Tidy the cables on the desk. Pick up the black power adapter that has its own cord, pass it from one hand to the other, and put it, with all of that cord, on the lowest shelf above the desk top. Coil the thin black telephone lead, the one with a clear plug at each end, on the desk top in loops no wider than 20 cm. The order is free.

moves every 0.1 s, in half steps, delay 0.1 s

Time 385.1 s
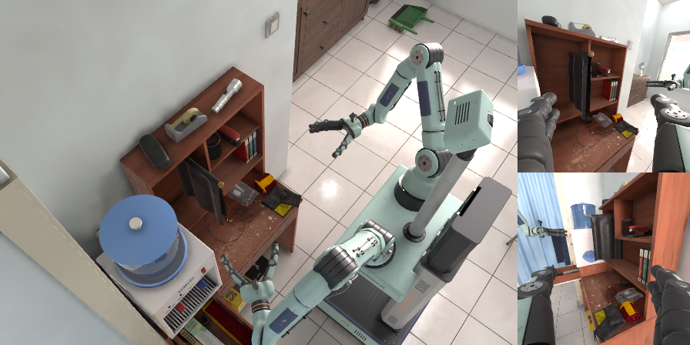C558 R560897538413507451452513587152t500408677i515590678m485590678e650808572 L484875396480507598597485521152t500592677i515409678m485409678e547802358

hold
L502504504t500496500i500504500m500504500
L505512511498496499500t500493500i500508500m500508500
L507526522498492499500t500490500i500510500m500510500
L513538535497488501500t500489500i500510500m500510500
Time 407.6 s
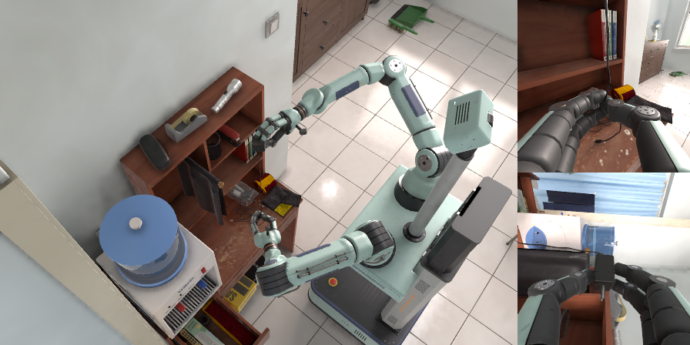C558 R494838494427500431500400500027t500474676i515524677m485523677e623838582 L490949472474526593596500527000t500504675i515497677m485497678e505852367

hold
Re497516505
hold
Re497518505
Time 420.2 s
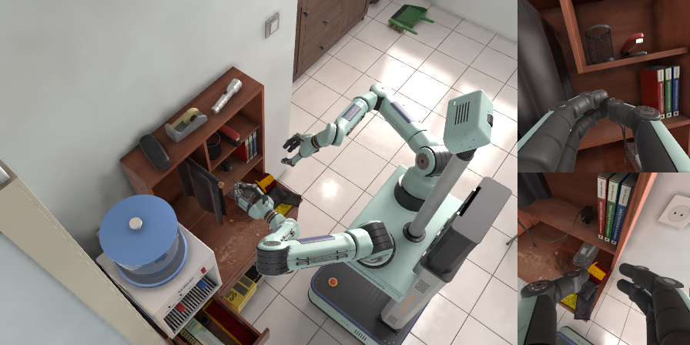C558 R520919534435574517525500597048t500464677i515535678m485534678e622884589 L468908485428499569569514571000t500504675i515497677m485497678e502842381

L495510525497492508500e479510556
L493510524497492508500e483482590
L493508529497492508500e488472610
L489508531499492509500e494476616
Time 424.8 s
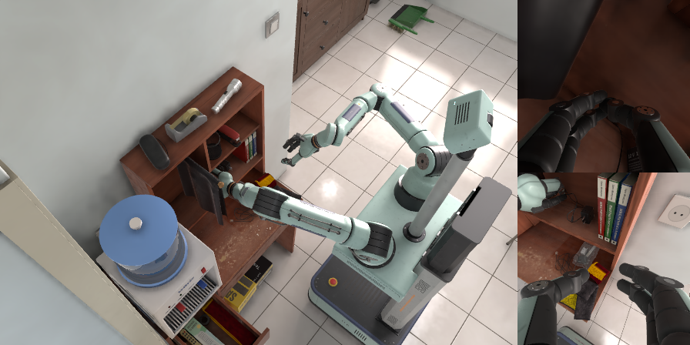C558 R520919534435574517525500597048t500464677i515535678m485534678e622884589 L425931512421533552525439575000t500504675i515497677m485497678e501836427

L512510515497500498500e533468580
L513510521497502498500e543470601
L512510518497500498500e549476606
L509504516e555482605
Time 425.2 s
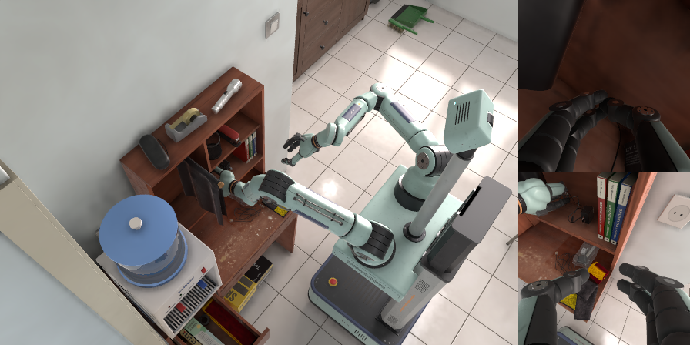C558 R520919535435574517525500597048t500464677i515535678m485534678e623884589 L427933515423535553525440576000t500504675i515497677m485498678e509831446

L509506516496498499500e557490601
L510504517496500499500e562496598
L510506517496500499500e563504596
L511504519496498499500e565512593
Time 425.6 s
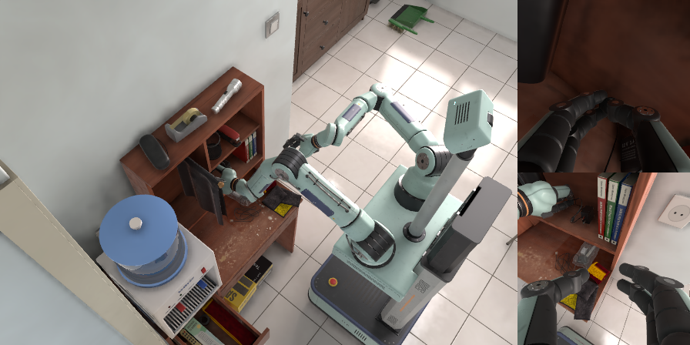C558 R520919534435574517525500597048t500464677i515535678m485534678e622884589 L429934518423537552525442577000t500504675i515497677m485498678e521830466

L507502514e550510565
R500500500 L503500507e525506531
Le506502509
L500500500500500500500t500480489
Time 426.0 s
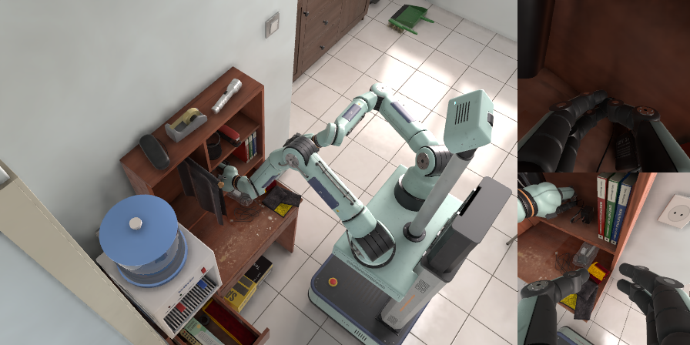C558 R520919534435574517525500597048t500464677i515535678m485534678e622884589 L430934520423537551524442578000t500504675i515497677m485498678e527831474

hold
L500500500
hold
hold
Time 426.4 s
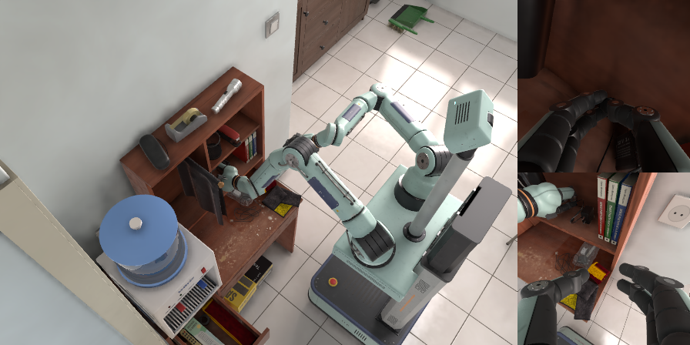C558 R520919534435574517525500597048t500464677i515535678m485534678e622884589 L430934520423538551524442578000t500504675i515497677m485498678e527831474

hold
Lt500482489i500513493m500516491
Lt500496495i500501497m500503496
Lt500518501i500482501m500483500
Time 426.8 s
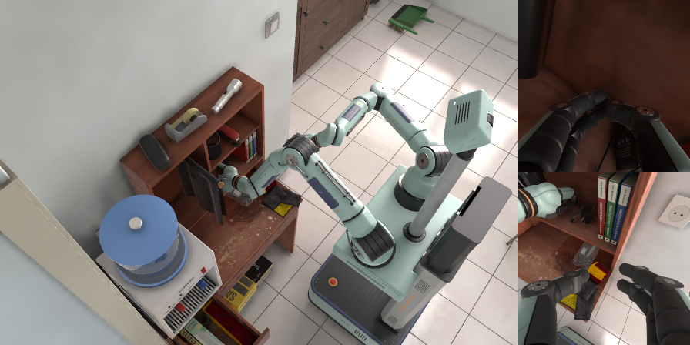C558 R520919535435574517525500597048t500464677i515535678m485534678e622884589 L430934520423538551524442578000t500504675i515497676m485498677e527831474

Lt500523502i500472502m500470501
Lt500529503i500472502m500467502
Lt500525502i500482501m500476501
Lt500512500m500491500
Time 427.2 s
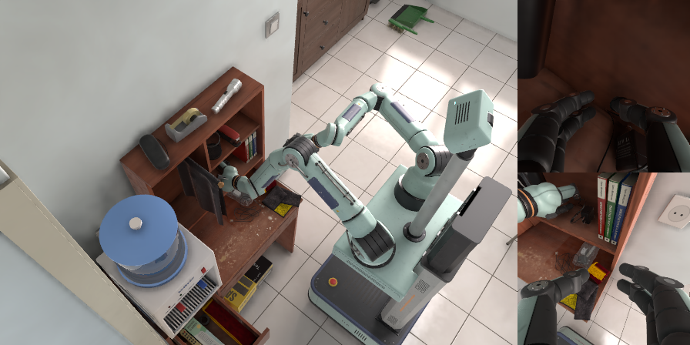C558 R520919535435574517525500597048t500464677i515535678m485534678e622884589 L430934520423538551524442578039t500531676i515470678m485468678e527831474

Lt500504500m500499500
Lt500499500
hold
hold
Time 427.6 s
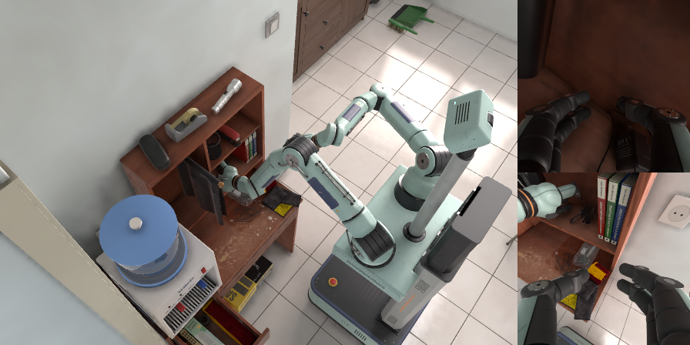C558 R520919535435574517525500597048t500464677i515535678m485534678e622884589 L430934520423538551524442578045t500535676i515468678m485467678e527831474

hold
L503498499
L507496497
L509494494
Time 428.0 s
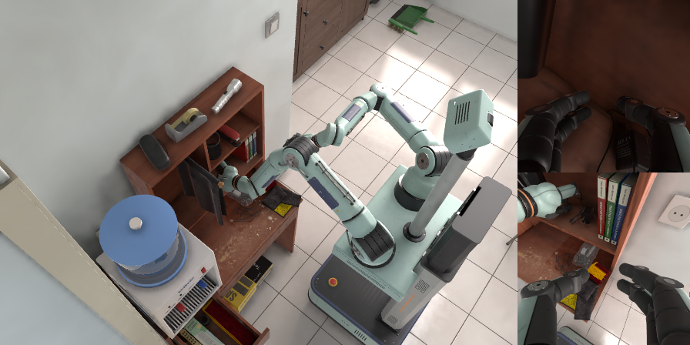C558 R520919535435574517525500597048t500464677i515535678m485534678e622884589 L431934520423538551524442578044t500534676i515468678m485467678e528831474

L514492490
L518488488
L523484484
L526484479
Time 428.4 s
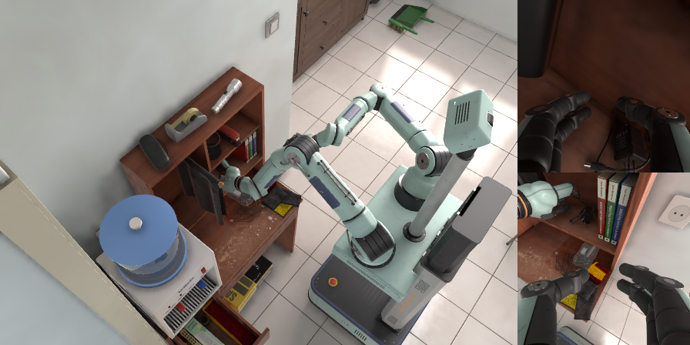C558 R520919535435574517525500597048t500464677i515535678m485534678e622884589 L435932518423537551524442578044t500534676i515468678m485467678e529827474

L529482471
L530478470
L529480469
L523484472
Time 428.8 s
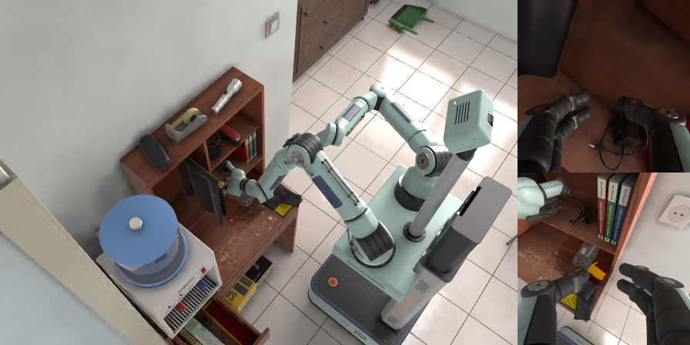C558 R520919534435574517525500597048t500464677i515535678m485534678e622884589 L441927511423538551524443578044t500534676i515468678m485467678e532821471

L515490481
L510494490
hold
hold
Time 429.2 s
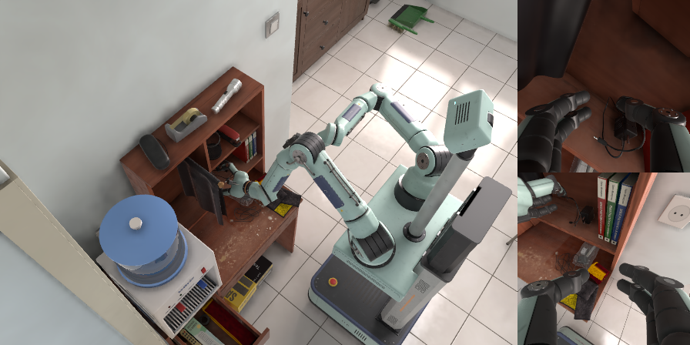C558 R520919534435574517525500597048t500464677i515535678m485534678e622884589 L443926508423538551524442578044t500534676i515468678m485467678e533819470

hold
hold
hold
hold
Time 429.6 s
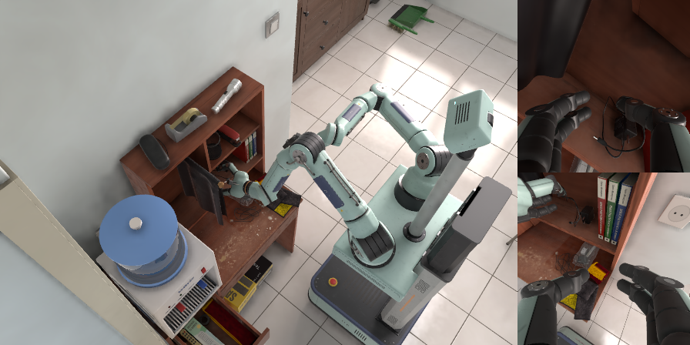C558 R520919534435574517525500597048t500464677i515535678m485534678e622884589 L443926509423538551524442578044t500534676i515468678m485467678e533819470

hold
hold
hold
hold
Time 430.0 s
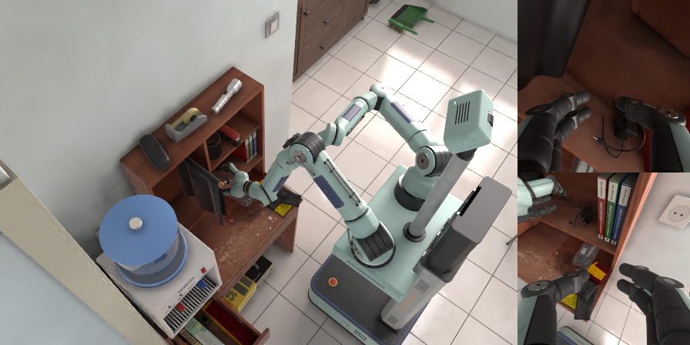C558 R520919534435574517525500597048t500464677i515535678m485534678e622884589 L443926509423538551524442578044t500534676i515468678m485467678e533819470

hold
hold
hold
hold
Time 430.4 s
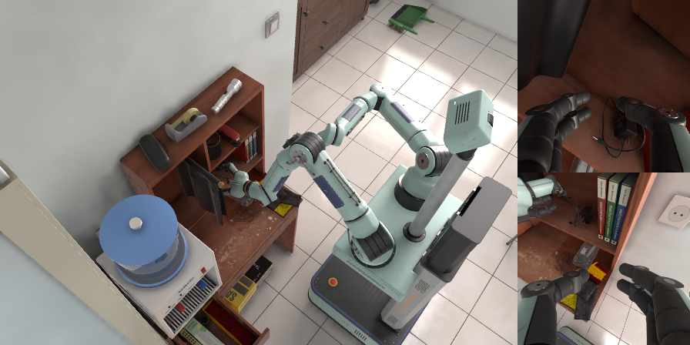C558 R520919534435574517525500597048t500464677i515535678m485534678e622884589 L443926509423538551524442578044t500534676i515468678m485467678e533819470

hold
hold
hold
L496502502499500497500
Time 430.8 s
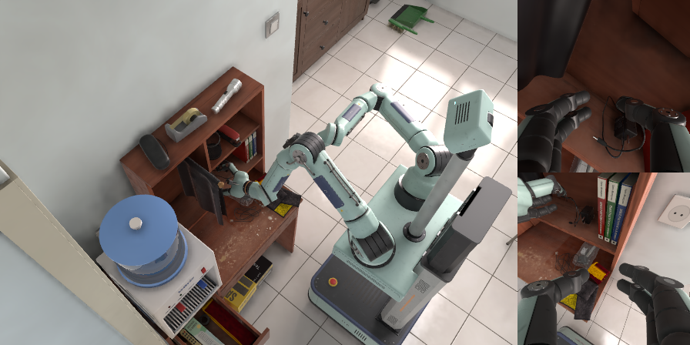C558 R520919534435574517525500597048t500464677i515535678m485534678e622884589 L443926509423538551524442578044t500534676i515468678m485467678e533819470

L491506506500500493500
L482512509502500487500
L475516512502498479500
L473520511502496472500
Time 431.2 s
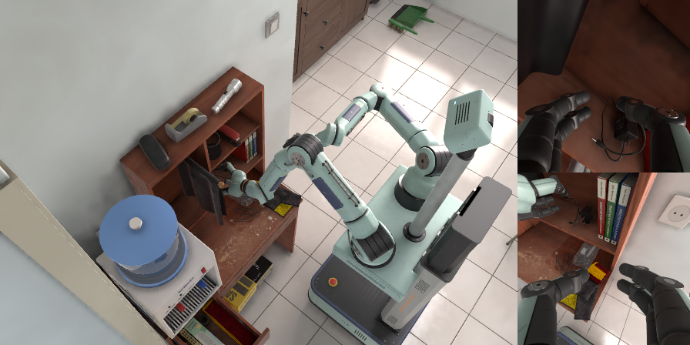C558 R520919535435574517525500597048t500464677i515535678m485534678e622884589 L440929510426544551518440578044t500534676i515467678m485467678e530818466

L478518511500496468500e481492468
L483514508499494466500e489490473
L488510507496492466500e490488472
L495508504496490466500e485490468
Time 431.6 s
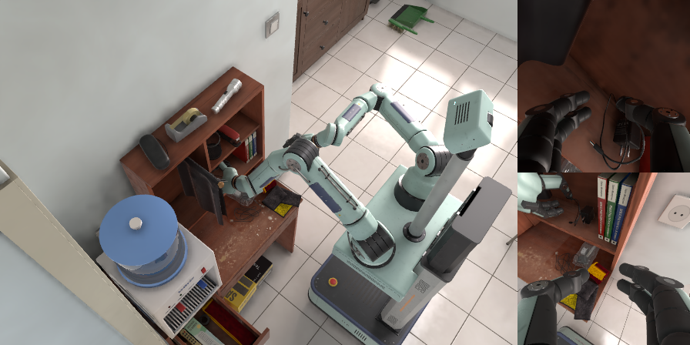C558 R520919535435574517525500597048t500464677i515535678m485534678e622884589 L436933513437561548500438579044t500534676i515467678m485467678e526817460

L496506502496490466500e479492459
L497506501496492471500
L497504498496492478500
L498504499498494484500
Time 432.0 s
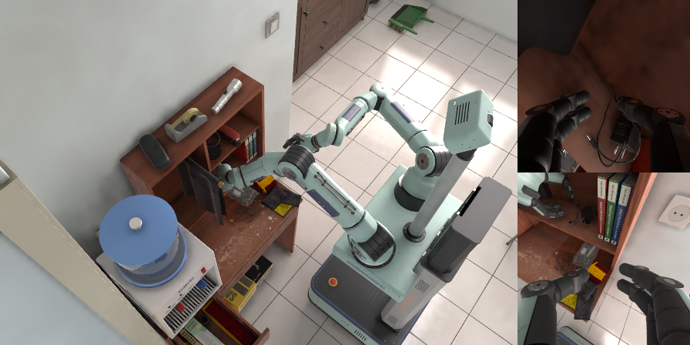C558 R520919534435574517525500597048t500464677i515535678m485534678e622884589 L436934512447574542482442580044t500534676i515467678m485467678e522816452

L501502503500498490500
L500500500499500494500
hold
hold
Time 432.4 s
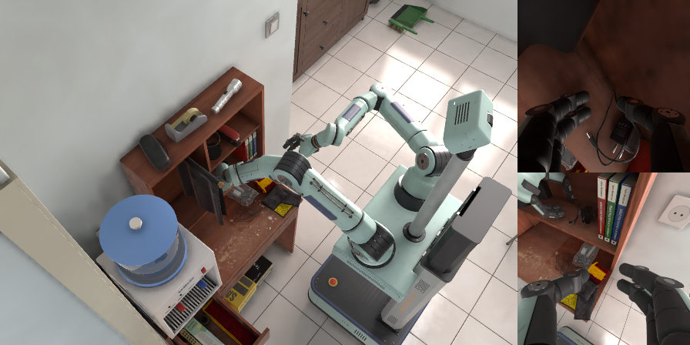C558 R520919534435574517525500597048t500464677i515535678m485534678e622884589 L436935512451577541478444580044t500534676i515467678m485467678e519816448

hold
hold
hold
hold
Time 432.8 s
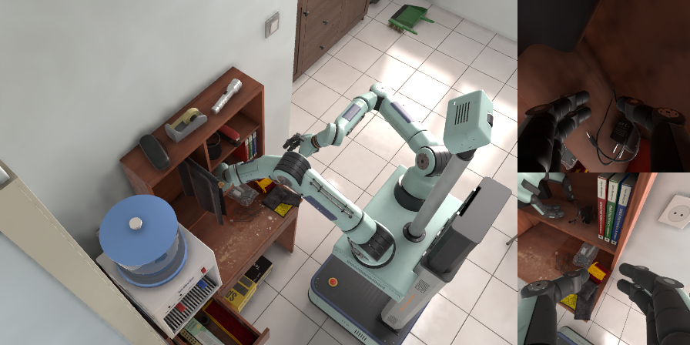C558 R520919534435574517525500597048t500464677i515535678m485534678e622884589 L436935513451577541478444580044t500534676i515467678m485467678e519817448

hold
L501500498
hold
hold
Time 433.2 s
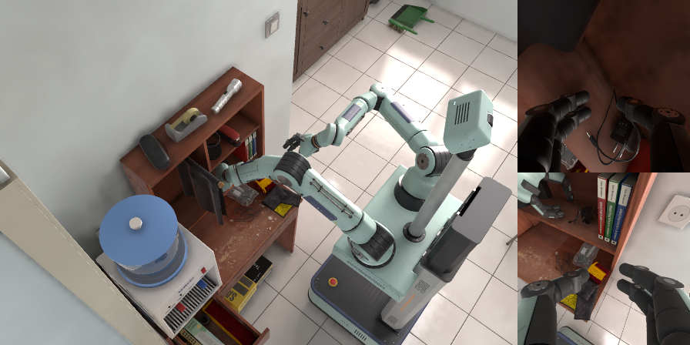C558 R520919534435574517525500597048t500464677i515535678m485534678e622884589 L436935512451577541478444580044t500534676i515467678m485467678e519816448

hold
L503498499503498499500t500504500i500496500m500496500
L504496498t500508500i500492500m500492500
L507492497506500499500t500511500i500489500m500489500e503492495
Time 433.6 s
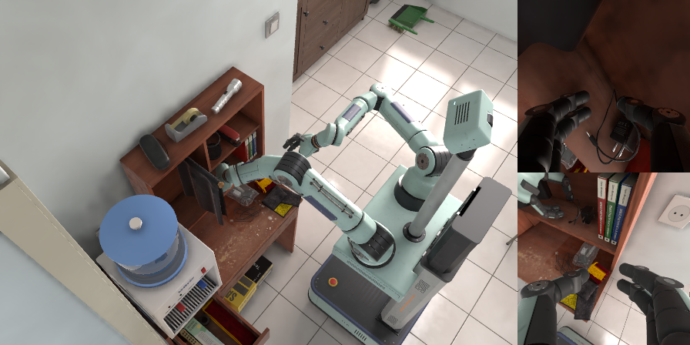C558 R520919534435574517525500597048t500464677i515535678m485534678e622884589 L436934512450576541477443579050t500537676i515464678m485464678e520816448

L510488500508500498500t500512500i500488500m500488500
L513488499508500498500t500512500i500488500m500488500
L512488496508500498500i500491500m500491500
L512490496508500498500
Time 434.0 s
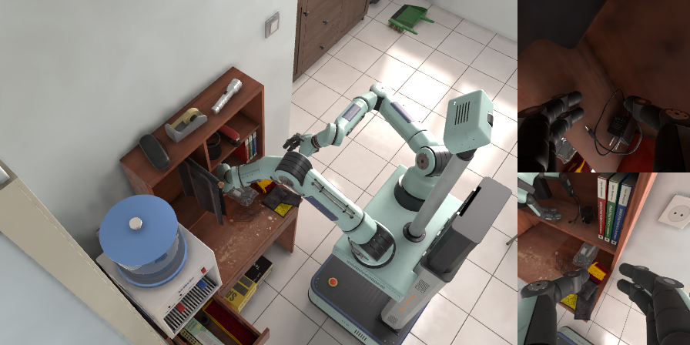C558 R520919535435574517525500597048t500464677i515535678m485534678e622884589 L438932512451574546477438575077t500551676i515451678m485451678e520814446

L512490496507498497500
L511488498507498497500
L511488498508500498500
L511490495508500498500
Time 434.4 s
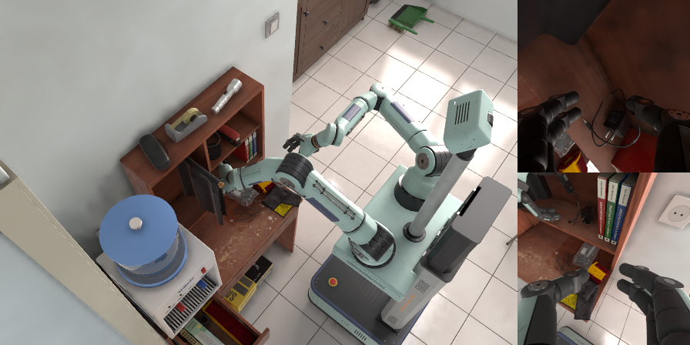C558 R520919535435574517525500597048t500464677i515535678m485534678e622884589 L441930511452572549475435572081t500553676i515449678m485449678e521811443

L511490495508500498500
L508492498
L507496500503500499500
L504498501
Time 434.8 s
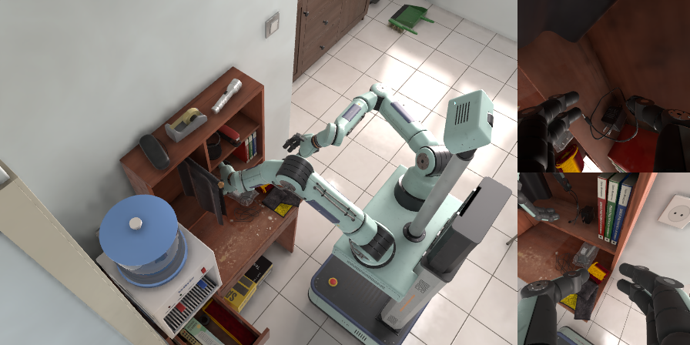C558 R520919534435574517525500597048t500464677i515535678m485534678e622884589 L443928511452571552474432569081t500553676i515449678m485449678e521810440

hold
hold
hold
hold
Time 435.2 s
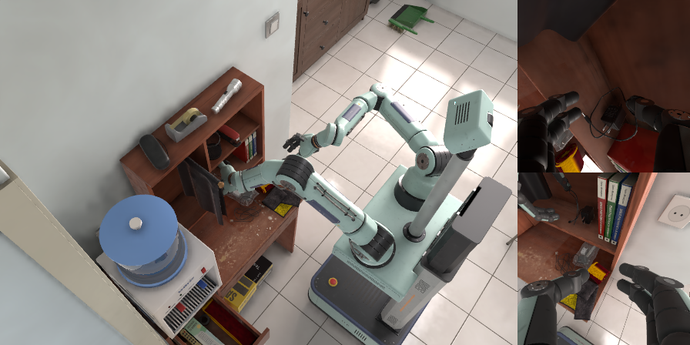C558 R520919534435574517525500597048t500464677i515535678m485534678e622884589 L443928511452571552474432569081t500553676i515449678m485449678e521810440

hold
hold
hold
L499498504502502504500
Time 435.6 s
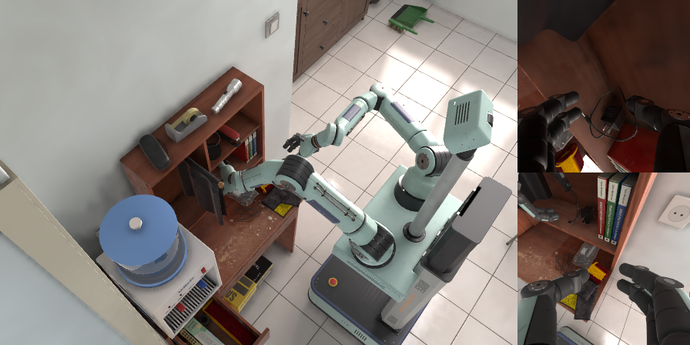C558 R520919534435574517525500597048t500464677i515535678m485534678e622884589 L443928511452571552474432569081t500553676i515449678m485449678e521810440

L499496509505504511500
L500494514508506520500
L499492519511508527500
L499490523512510532500
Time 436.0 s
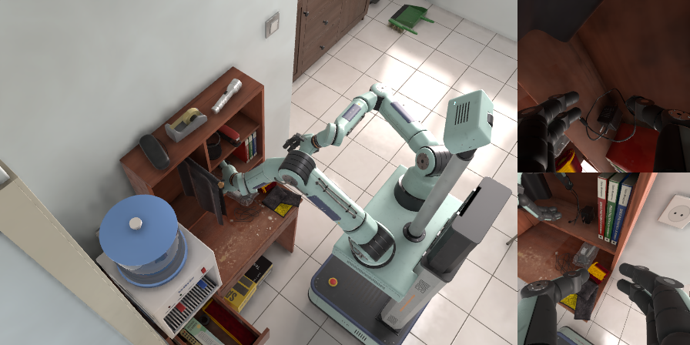C558 R520919535435574517525500597048t500464677i515535678m485534678e622884589 L443926514446561558487426566081t500553676i515449678m485449678e524811448

L499490523514510533500
L499492523515510534500
L497492522514510536500
L498494521508512534500
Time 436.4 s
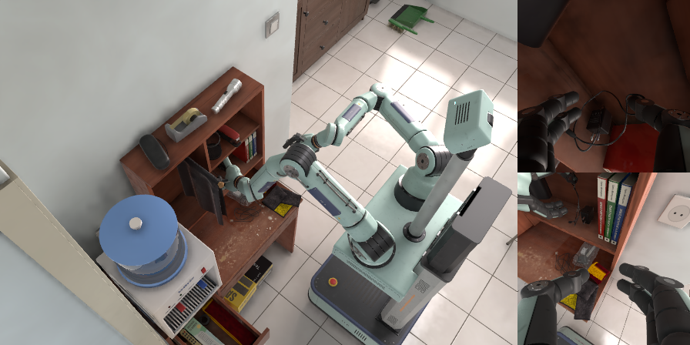C558 R520919534435574517525500597048t500464677i515535678m485534678e622884589 L442924519439541568511419558081t500553676i515449678m485449678e524817457

L500498517503512531500
L504504512496512531500
L504510505487512530500
L504512501481512528500
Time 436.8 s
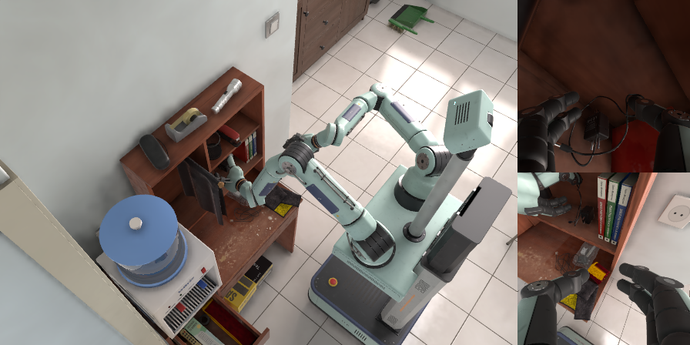C558 R520919535435574517525500597048t500464677i515535678m485534678e622884589 L442924522437529572534427559081t500553676i515449678m485449678e524824464

L506512499480512530500
L506514499478512529500
L504516501479510527500
L504514501479510527500
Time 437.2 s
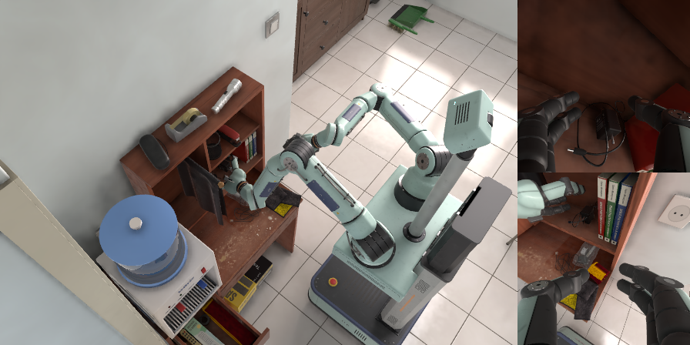C558 R520919535435574517525500597048t500464677i515535678m485534678e622884589 L443927522438527573553446565081t500553676i515449678m485449678e525828470

L506514499478512529500
L506512499478512529500
L504512498481510528500
L503506495482510527500
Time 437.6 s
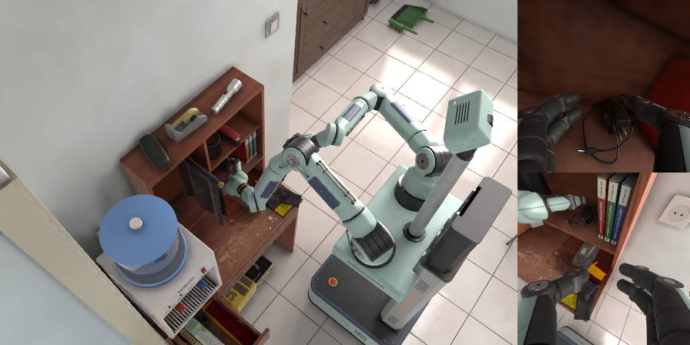C558 R520919534435574517525500597048t500464677i515535678m485534678e622884589 L444930521439526575568469567081t500553676i515449678m485449678e528833475

L504498491485508526500
L504480476493504524500
L500460464502500523500
L499444456507496519500
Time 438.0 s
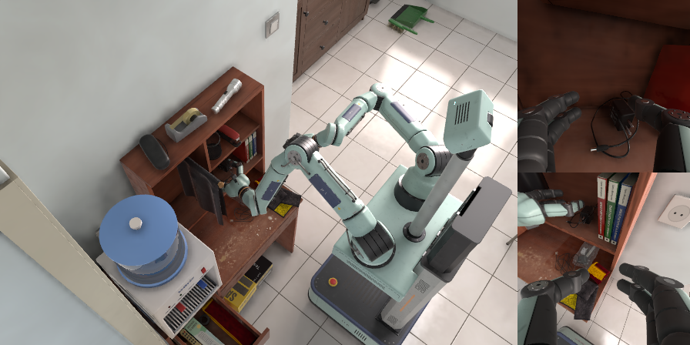C558 R520919535435574517525500597048t500464677i515535678m485534678e622884589 L445926517437519575574486566081t500553676i515449678m485449678e529834478

L499442456509496516500
L499454466509496511500
L497470476506498509500
L499484487504498505500
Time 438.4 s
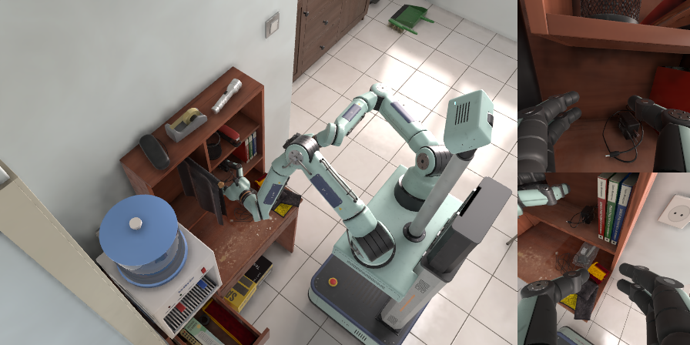C558 R520919534435574517525500597048t500464677i515535678m485534678e622884589 L445915509434510574573489567081t500553676i515449678m485449678e529831476

L501496496
hold
hold
hold
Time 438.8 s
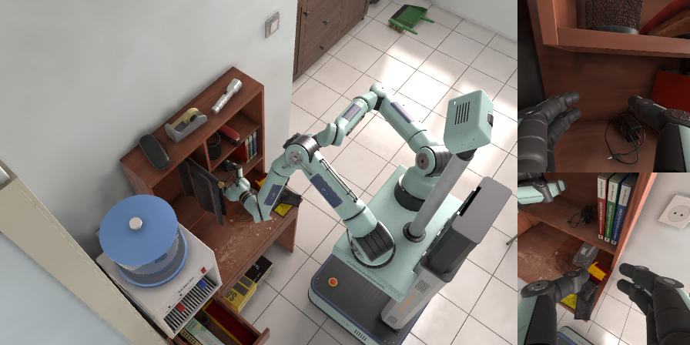C558 R520919535435574517525500597048t500464677i515535678m485534678e622884589 L445915509433509574573489567081t500553676i515449678m485449678e529831476

hold
hold
Rt500503500i500497500m500496500 L507500493500502500500
Rt500505500i500495500m500495500 L518500483497502501500
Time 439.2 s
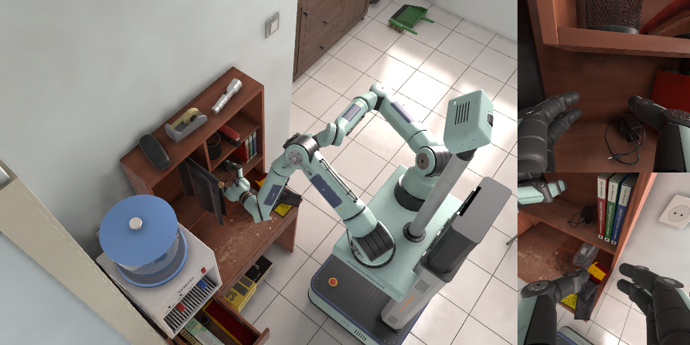C558 R520919535435574517525500597048t500464677i515535678m485534678e622884589 L445915508434509574573489567081t500553676i515449678m485449678e529831475

Rt500505500m500495500 L533500469494504501500
Rt500505500i500495500m500495500 L548500458493504500500
Rt500504500i500495500 L563502443491506499500
Rt500506498i500496499m500495499 L572502433491506499500
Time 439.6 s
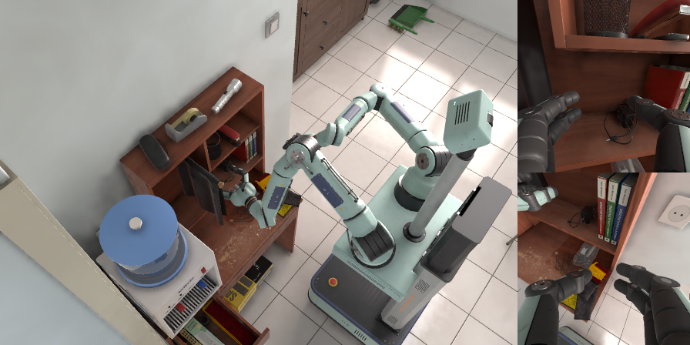C558 R520919535435574517525500597035t500470677i515529678m485528678e622884589 L455915500436513575575492565081t500553676i515449678m485449678e530828474

Rt500501500i500499500m500499500 L577504429488508499500e498490492
Rt500502500i500499500m500498500 L577504429488508499500
Rt500507498i500494499m500494498 L575504428488508499500
Rt500501500i500499500m500499500 L573504424491508499500
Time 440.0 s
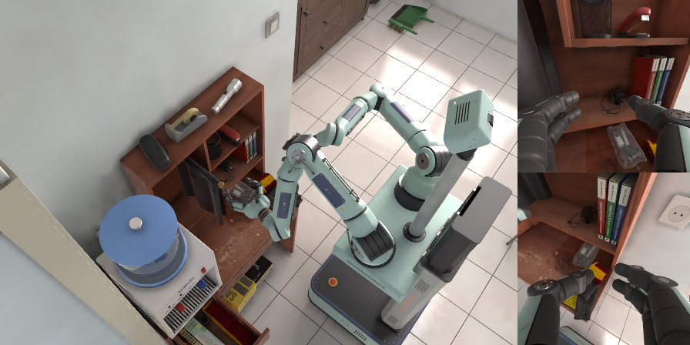C558 R520919535435574517525500597029t500474676i515526678m485525678e622884589 L471916484439520577578498562081t500553676i515449678m485449678e529825471

Rt500498501m500502501 L565506418491508499500
R498502496m500504501 L554508413489510498500
R492510487499504497500i500502501 L539508406491510496500
R484522474497508493500e459498479 L528510398493508496500
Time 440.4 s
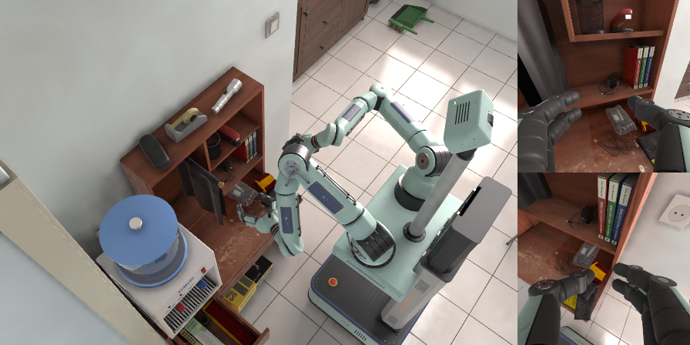C558 R520920534436575517526500597031t500473677i515526678m485526678e621883588 L483918466444527578581501558081t500553676i515449678m485449678e519822455

R473534458495510489500e439494469 L520512393493508496500
R464548446495514487500e420496453 L516512390492510494500
R457556435496516485500e408492440 L516510390492510494500
R453560427494518484500e408498433 L516512390492508494500
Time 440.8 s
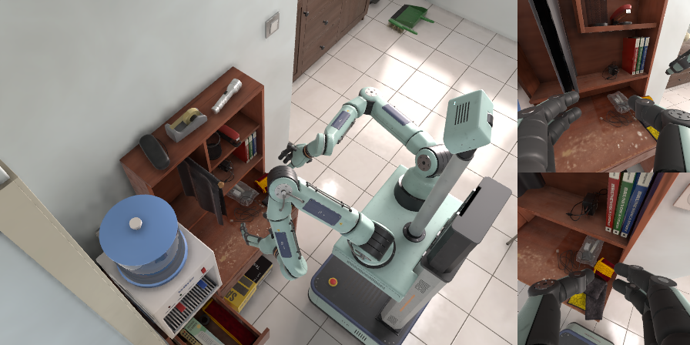C558 R512929523445581520535501594032t500472677i515527678m485527678e605883579 L488920444449533580584501554081t500553676i515449678m485449678e510821431

R454562425492518483500e408502421 L516514390491508496500
R453564427492518483500e418510421 L515512392491508496500
R454566435493516486500e430520421 L515510392492508494500
R455570445493514488500e442532425 L517512393492508494500
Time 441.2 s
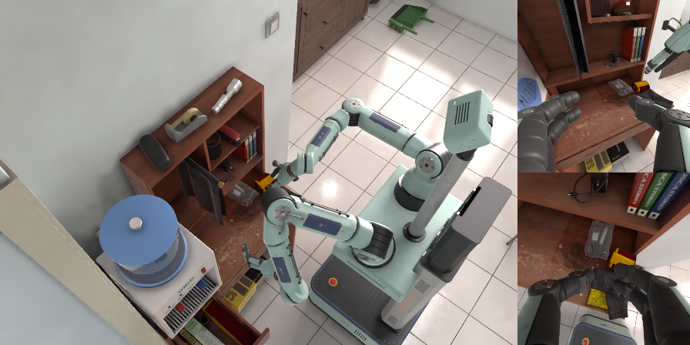C558 R503943508458588522547500588032t500472677i515527678m485527678e587885562 L491923421455539580587501549081t500553676i515449678m485449678e507822412

R456576465496510492500e461542440 L517512393492508494500
R461580483497506493500e476552453 L517512393491508496500
R466576501e491552470 L517512393491508496500
R473564511499502502500e500546483 L516512395493506496500
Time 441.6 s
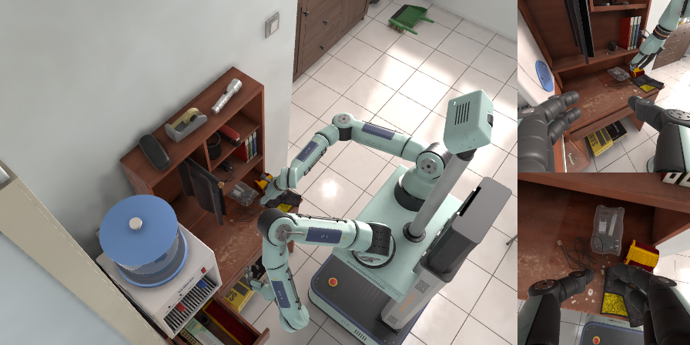C558 R494960503465591522552499585032t500472677i515527678m485527678e581894551 L495926398461545580590501544081t500553676i515449678m485449678e506825395

R482546512e503526495 L516512395493506496500
R489530509e503508502 L516510397491506496500
R494514506 L514508411491506496500
L512508426493506496500
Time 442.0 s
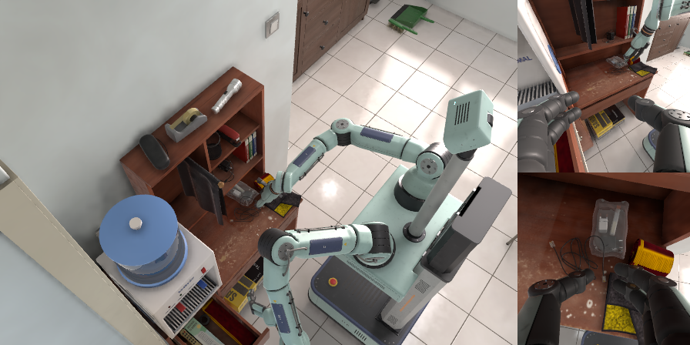C558 R491967505464591522553500585032t500472677i515527678m485527678e581897549 L498928377466551579592500540081t500553676i515449678m485449678e508829382

L509506448
L505504467
L502502487497500501500
L501500496
